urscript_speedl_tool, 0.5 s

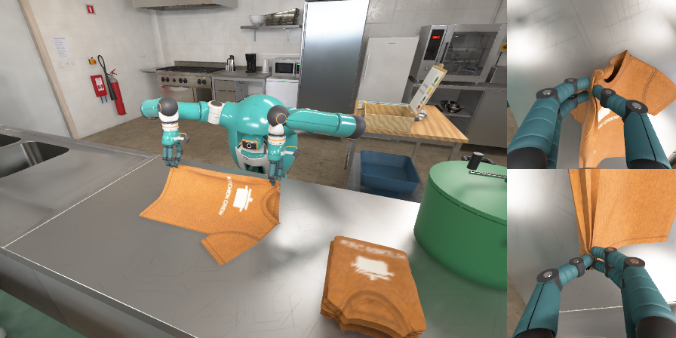R -328 464 898, -3 100 -7, -33 -8 -94, 0, tips 0 -6 143, 12 7 145, -12 8 145. L 72 463 754, -3 100 -8, -33 -8 -94, 1, tips 0 9 143, 12 -9 145, -12 -9 145. Base. Camera 576, 0 48 88, 100 1 0

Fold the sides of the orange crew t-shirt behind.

speedl(in_tool([0.001, 0.004, -0.015, -0.01, 0.00, 0.00]), a=5) # right
rq_move(255) # right
set_thumb([0.000, 0.000, 0.000]) # right
set_index([0.000, 0.000, 0.000]) # right
set_middle([0.000, 0.000, 0.000]) # right
speedl(in_tool([0.000, 0.002, -0.014, 0.00, 0.00, 0.00]), a=5) # left
rq_move(255) # left
set_thumb([0.000, 0.000, 0.000]) # left
set_index([0.000, 0.000, 0.000]) # left
set_middle([0.000, 0.000, 0.000]) # left
set_base([0.000, 0.000, 0.000])
